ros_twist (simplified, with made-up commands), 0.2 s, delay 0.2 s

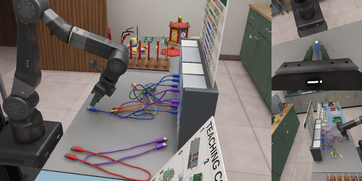R 402 -1 50, -50 10 -86, 20 98 0, 27. Base. Camera 699 -855 591, -13 87 -48, 99 14 0

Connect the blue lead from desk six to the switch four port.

twist: {linear: {x: -0.013, y: 0.001, z: -0.068}, angular: {x: -0.01, y: -0.06, z: 0.04}}
gripper: {position: 0.027}
cmd_vel: {linear: {x: 0.000, y: 0.000}, angular: {z: 0.00}}
